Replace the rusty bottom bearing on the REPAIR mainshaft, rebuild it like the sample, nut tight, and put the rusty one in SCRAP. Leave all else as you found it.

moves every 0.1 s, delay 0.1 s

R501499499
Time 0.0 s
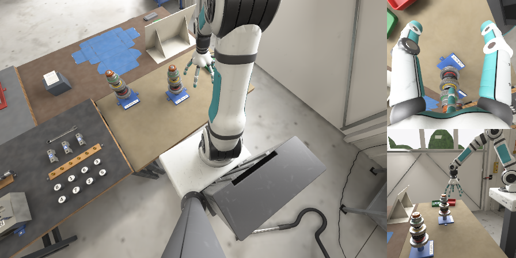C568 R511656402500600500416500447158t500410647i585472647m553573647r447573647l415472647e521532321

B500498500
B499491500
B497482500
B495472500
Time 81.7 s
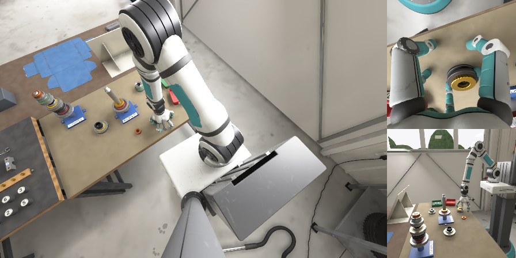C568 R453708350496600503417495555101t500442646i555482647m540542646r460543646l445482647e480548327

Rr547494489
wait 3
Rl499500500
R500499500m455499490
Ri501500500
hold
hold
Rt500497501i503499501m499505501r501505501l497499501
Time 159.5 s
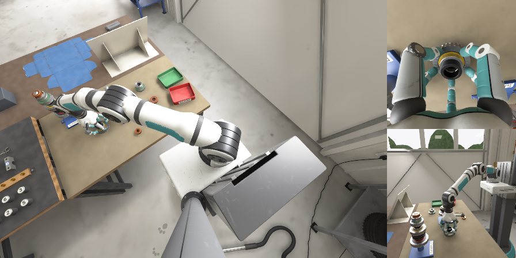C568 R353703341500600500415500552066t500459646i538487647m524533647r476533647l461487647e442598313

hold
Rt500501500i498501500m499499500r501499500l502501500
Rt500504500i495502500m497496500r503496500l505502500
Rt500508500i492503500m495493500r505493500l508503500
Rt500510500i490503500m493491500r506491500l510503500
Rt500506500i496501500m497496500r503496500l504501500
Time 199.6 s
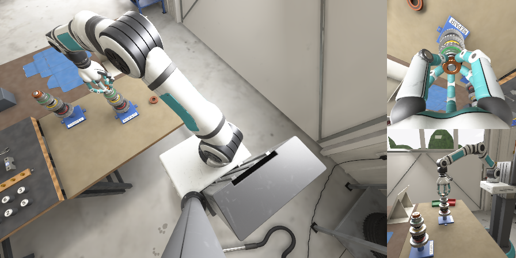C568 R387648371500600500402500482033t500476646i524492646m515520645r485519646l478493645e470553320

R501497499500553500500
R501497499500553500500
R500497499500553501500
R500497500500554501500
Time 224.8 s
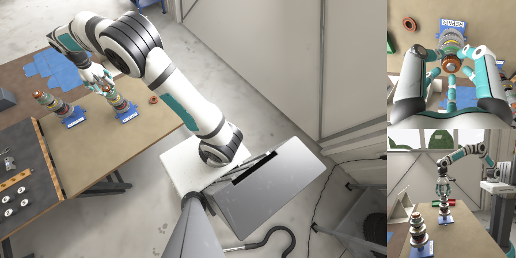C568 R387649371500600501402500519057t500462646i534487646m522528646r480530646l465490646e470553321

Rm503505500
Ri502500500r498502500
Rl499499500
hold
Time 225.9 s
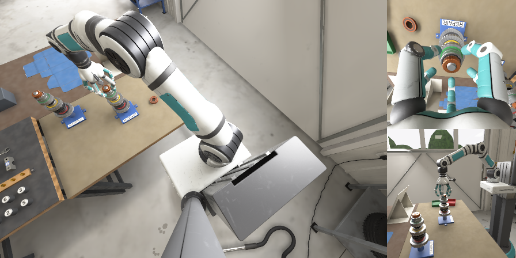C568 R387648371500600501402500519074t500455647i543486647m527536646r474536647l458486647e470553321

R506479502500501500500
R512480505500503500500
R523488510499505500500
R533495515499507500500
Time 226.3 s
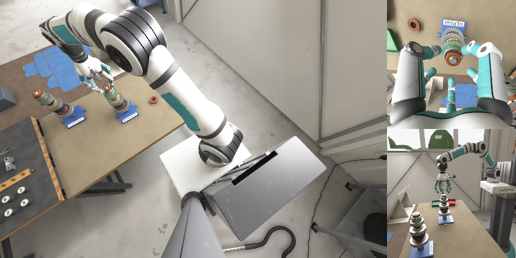C568 R389640372500600501402500521074t500455647i543486647m527536646r474536647l458486647e473550320

R542498520500509500500
R547499522500510500500
R549503523500510500500
R548509523500510500500
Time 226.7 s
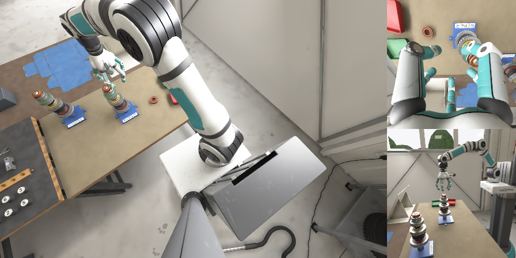C568 R405640380500600500406500533074t500455647i543486647m527536646r474536647l458486647e482544321

R545517522500510500500
R541526519500509499500
R533536515501507499500
R525544511501505500500
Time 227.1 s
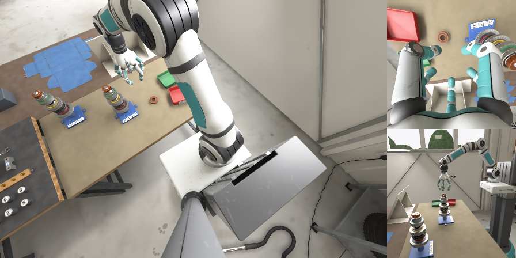C568 R422645389499600500411499545074t500455647i543486647m527536646r474536647l458486647e489542324

R516549507500503500500
R509551504500502500500
R504553501
R502553499
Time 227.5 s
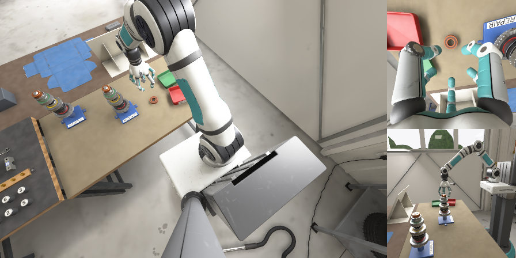C568 R431668393500600500414500551074t500455647i543486647m527536646r474536647l458486647e487547331

R501551499
R501547500
R501538500
R501527500
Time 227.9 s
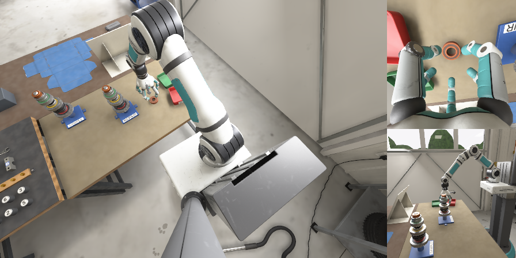C568 R431691393500600500414500552074t500455647i543486647m527536646r474536647l458486647e480557338

R501517499
R501510499
hold
R501500500
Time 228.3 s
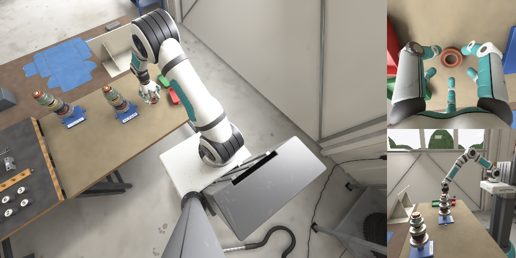C568 R431700393500600500414500552074t500455647i543486647m527536646r474536647l458486647e477562341

hold
hold
R502502500
R502506500
R502510499500501500500
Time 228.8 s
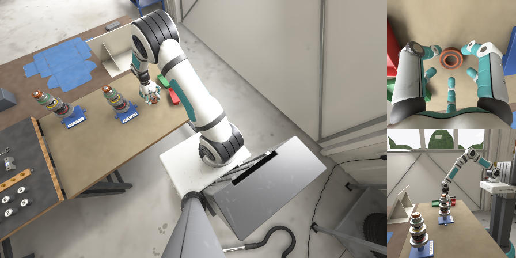C568 R431701393500600500414500552074t500455647i543486647m527536646r474536647l458486647e477563341

R501512499
R501511499
R502507500
R502503500
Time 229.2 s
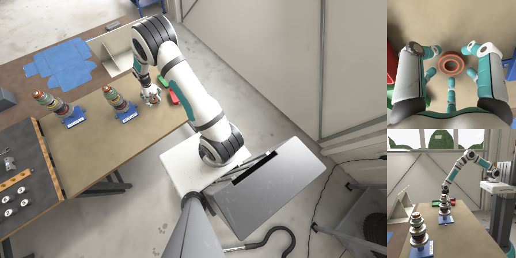C568 R431706393500600500415500552074t500455647i543486647m527536646r474536647l458486647e476566343

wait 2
Rt500502500i498501500m499499500r501498500l502501500
Rt500505500i495502500m497496500r503496500l505502500
Rt500509500i492503500m495494500r505493500l508503500
Rt500511500i490503500m494492500r506491500l510503500
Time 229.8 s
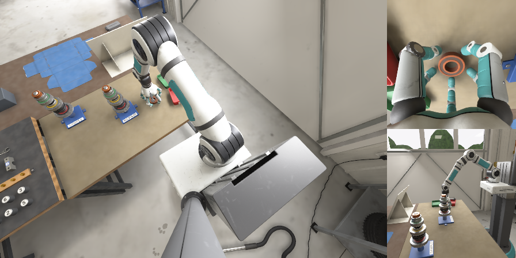C568 R432707393500600500415500552071t500457647i541487647m526536646r475535647l459487647e476567343

Rt500505500i494502500m494491500r504495500l505501500
Rt500505500i495502500m498496500r503496500l505501500
Rt500500499i499500500m499499500r500499500l501500500
Rt500516493i479507490m488484491r513482490l521507490
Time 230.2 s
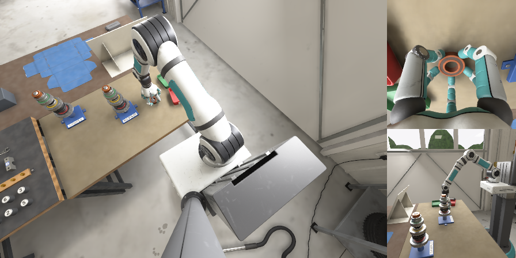C568 R432707393500600500415500552054t500465647i534489647m521528647r479529647l466489647e476567343

Rt500530484i460513475m476467476r524466475l539513475
Rt500540474i450516459m470459460r531458459l549516459
Rt500538475i452516460m471459461l548516461
Ri452516461
hold
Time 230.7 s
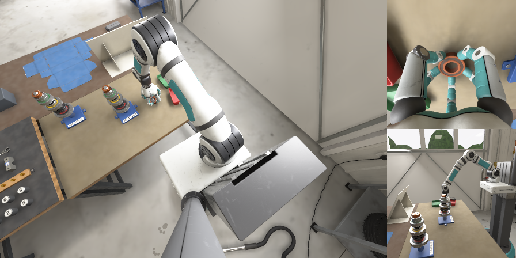C568 R432707393500600500415500552049t500469645i531490646m519527645r481527646l469490645e476567343

Rr529458460
hold
R501497500
R501492500
R501485499
R501472499
R502461500
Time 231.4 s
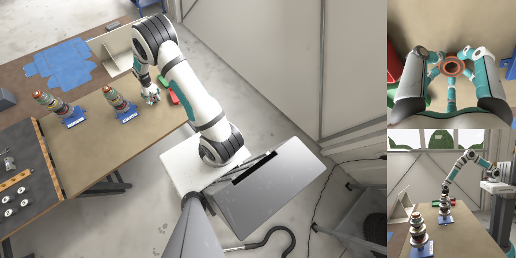C568 R432704393500600500415500552049t500469645i531490646m519528645r481527646l469490645e476565342

R507457501500501500500
R514460502500502500500t500536476i453516461l546517462
R524470505500504500500
R534481508500506500500
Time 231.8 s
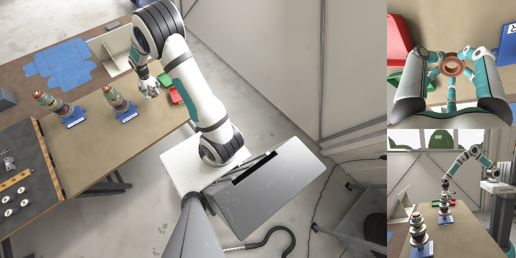C568 R434688394500600500416500553049t500469645i531490646m519528645r481527646l469490645e483555337

R544491510499508500500
R550496511500509500500
R552498511500509500500
R552499510500509500500
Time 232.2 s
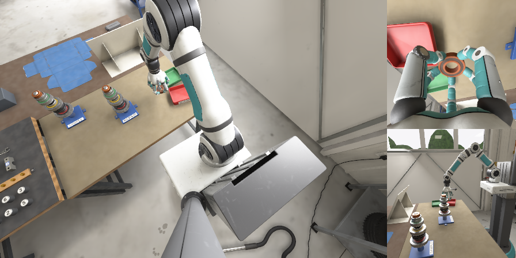C568 R449683397500600500421500561049t500469645i531490645m519528645r481528646l469490645e492549337

R551499510500509499500
R548499510500509499500
R539503508500507500500
R528509505500505500500
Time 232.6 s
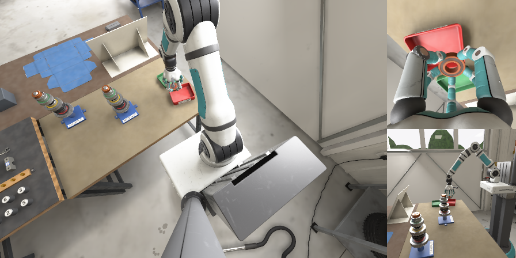C568 R473683402500600500431500573049t500469645i531490645m519528645r481528646l469490645e502546339

R516512503t500536477i453517461m472458461r528457460
R507511501
R503506500
R501501499
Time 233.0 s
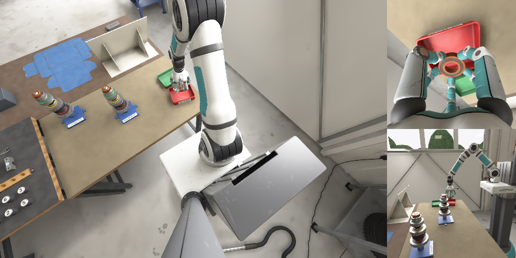C568 R481687404499600500435500576049t500469645i531490646m519528645r481527646l469490645e504548342

hold
R500498499500501500500
hold
hold
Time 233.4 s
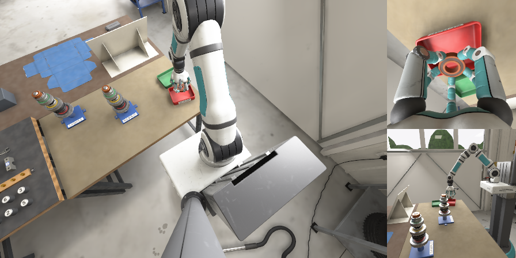C568 R481688404500600500435500576049t500469645i531490646m519528645r481527646l469490645e504548342

hold
hold
hold
R500499500
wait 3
R502502499501494500500
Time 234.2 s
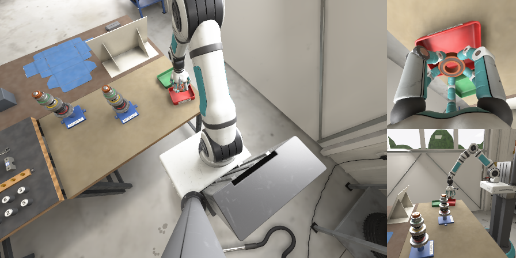C568 R481689404500600500435500576049t500469645i531490646m519528645r481527646l469490645e504548342

R503507498501487500500
R504512497500483500500m473457460l546518462
R504515497500483500500
R503521498500489500500
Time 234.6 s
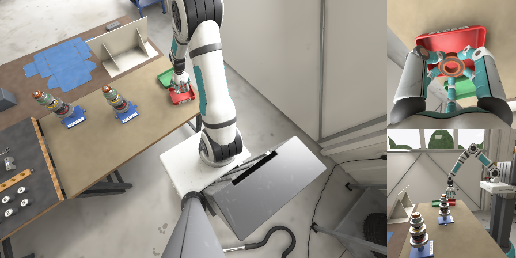C568 R481692404500600500424500565049t500469645i531490646m519528645r481527646l469490645e504549344

R502524498500495500500
R501522499
R500516500
R500511500
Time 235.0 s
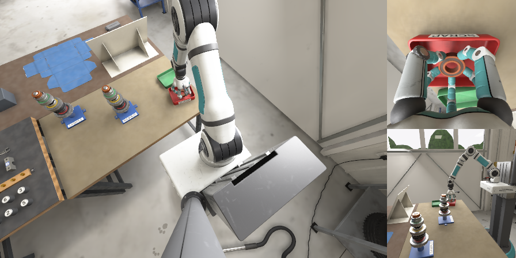C568 R482702403500600500417500556049t500469645i531490646m519527645r481527646l469490645e502555349

R501508499t500528485i461515474m477465473r523464473l538515475
R501504499t500510496i485506494m491486494r509486494l515506494
Rt500499500i500500501m500500501r500500501l500500501
Ri501500500l499500500
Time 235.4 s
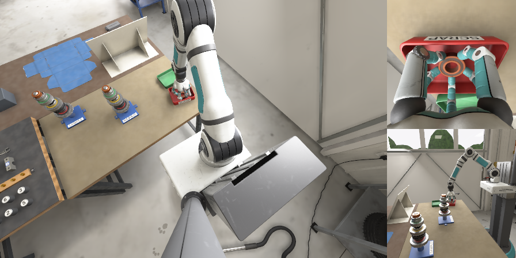C568 R482706403500600500417500556050t500468645i532490646m519528646r481528646l469490646e501558351

Rm500500499r500500499
Rt500500499i500500499m500500499r500500499
Rt500498499i501500499m501502499r499502499l499500499
Rt500495500i505499500m503504500r497504500l495499500
Rt500493501i506498500m504504500r496504500l494498500
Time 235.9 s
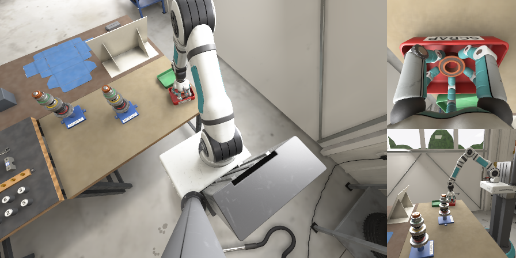C568 R482706403500600500417500556056t500466645i534489646m521530646r479530646l467489646e501558351

Rt500495501i505499500r497503500
Ri502499500m501501500
Rr499500500
Ri501499501
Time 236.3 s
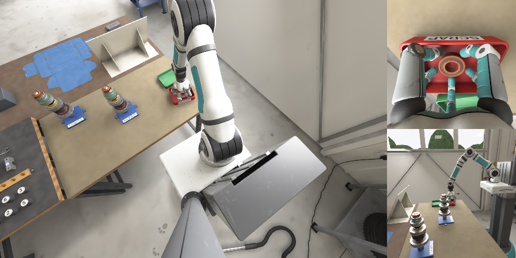C568 R482706403500600500417500556066t500460646i538488646m524534646r477533646l461488646e501558351

Ri502499501
Ri502498501
R501498500r499501501
R501493499
R501487499t500497501i504497501m502502501r498503501l498499501
R500477499t500493500i508497500m504505500r497505500l495498500
R500469500t500490501i510497500m506507501r495507500l491497501
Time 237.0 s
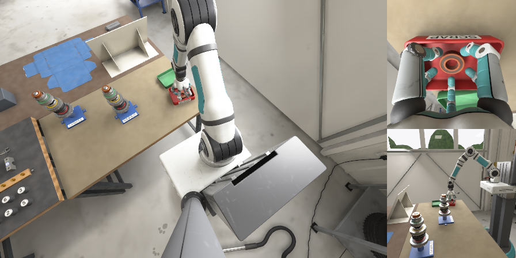C568 R482702403500600500417500556068t500458646i541486647m525534646r475534647l460487647e502556349

R501461500t500489500i510497499m506509500r494509499l489497500
R501456499t500489500i510497499m507509500r493509499l488496500
R501451499t500489500i510497500m507510500r493510500l489496500
R500450500t500490500i509497500m506509500r494509500l490497500
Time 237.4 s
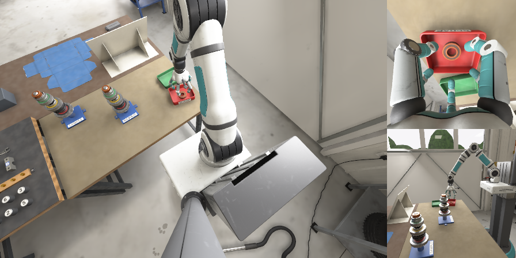C568 R482688403500600501417499556089t500447647i551483647m531542647r469542647l450484647e505547341

R501453500
R501459500
R501471499i502500500m501501500r499501500
R501482499i501500500
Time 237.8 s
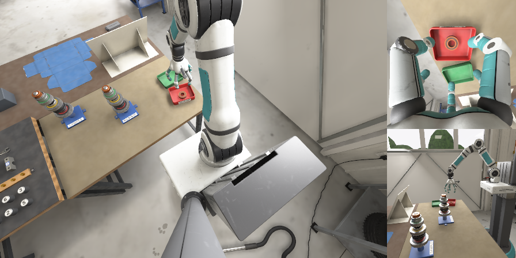C568 R482666403500600501417499556109t500437647i559480647m536551647r464551647l441481647e509538330

R501491500
hold
hold
hold
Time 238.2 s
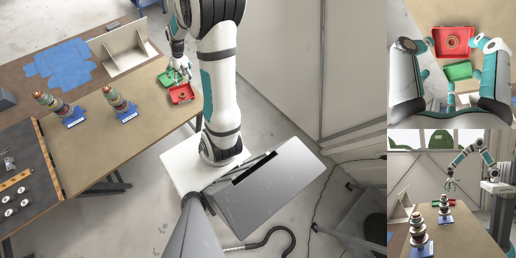C568 R482663403500600500417500556110t500437647i560480647m537551647r463551647l440481647e510537328

hold
hold
hold
hold
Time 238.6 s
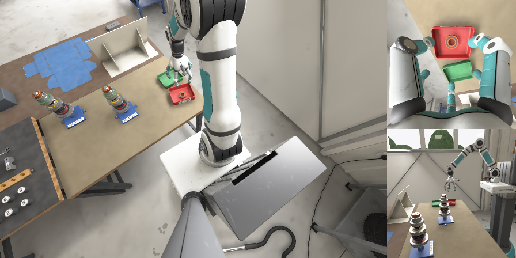C568 R482663403500600500417500556110t500437647i560480647m537551647r463551647l440481647e510537328

hold
hold
hold
hold
